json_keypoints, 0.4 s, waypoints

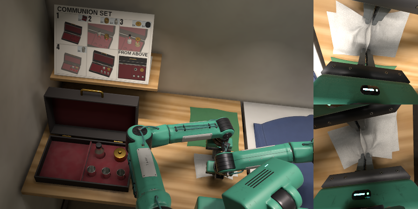R 498 21 17, 34 0 -94, -1 -100 0, 4. L 586 22 20, 0 -1 -100, 2 100 -1, 4. Base. Camera -321 285 1355, 66 2 -75, 9 -99 6
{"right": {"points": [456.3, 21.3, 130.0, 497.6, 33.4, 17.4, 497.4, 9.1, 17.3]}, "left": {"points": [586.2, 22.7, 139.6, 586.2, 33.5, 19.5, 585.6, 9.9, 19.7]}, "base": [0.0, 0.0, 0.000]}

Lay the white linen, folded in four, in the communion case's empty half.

{"right": {"points": [455.9, 21.0, 134.1, 497.3, 31.7, 21.5, 497.1, 10.4, 21.4]}, "left": {"points": [586.6, 22.6, 139.5, 586.8, 33.0, 19.4, 586.2, 10.3, 19.6]}, "base": [-0.1, -0.1, 0.000]}
